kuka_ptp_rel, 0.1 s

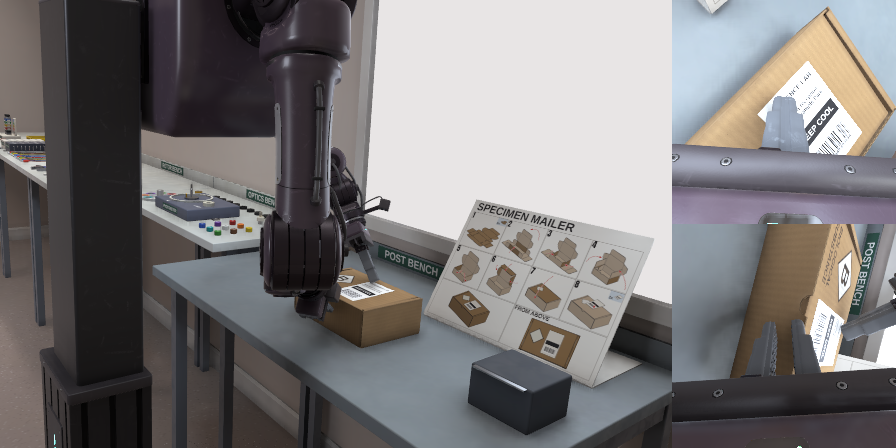R joints -6 12 -60 86 23 -18 -81, 385 98 72, 69 46 -55, 46 31 83, 14. L joints 63 38 -101 68 -35 19 75, 530 127 98, 7 -58 -81, -74 -58 35, 0. Torso joints 932. Base. Camera -346 -845 505, 60 77 -22, 79 -61 6

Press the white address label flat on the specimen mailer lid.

R: GRIP(13.2)
L: PTP_REL {A1 -0.66, A2 1.51, A3 0.21, A4 2.46, A5 0.47, A6 -1.27, A7 0.04}
